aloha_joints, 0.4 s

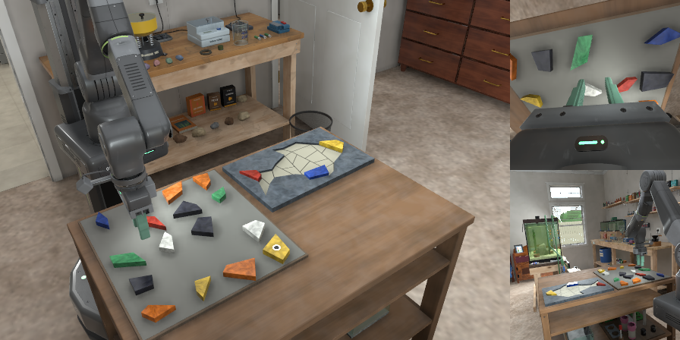R joints 11 45 84 0 51 -90, 558 -160 72, -1 1 -100, -98 18 1, 38. Torso joints 483. Base. Camera 1300 -426 719, -65 52 -56, 64 77 -3
[0.188, 0.791, 1.460, 0.006, 0.896, -1.579, 0.34, 0.483, 0.000, 0.000, 0.000]

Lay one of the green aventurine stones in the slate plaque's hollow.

[0.290, 0.854, 1.369, -0.006, 0.918, -1.345, 0.34, 0.483, 0.000, 0.000, 0.000]
